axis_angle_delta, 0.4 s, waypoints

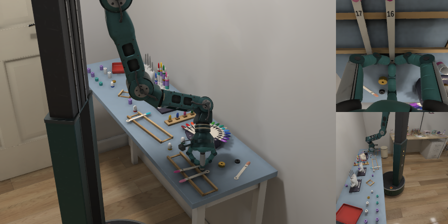R 375 35 789, 0 0 -100, -10 99 0, 11, tips 0 -14 137, 13 8 137, -11 6 137. Base. Camera 444 -1397 1870, -12 85 -50, 99 13 -1

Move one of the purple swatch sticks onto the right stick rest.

position: 0.0 0.0 -0.1; gripper: 2.1; thumb: 0.0 -0.5 0.0; index: 0.4 0.2 0.0; middle: -0.5 0.3 0.0
base: 0.0 0.0 0.0
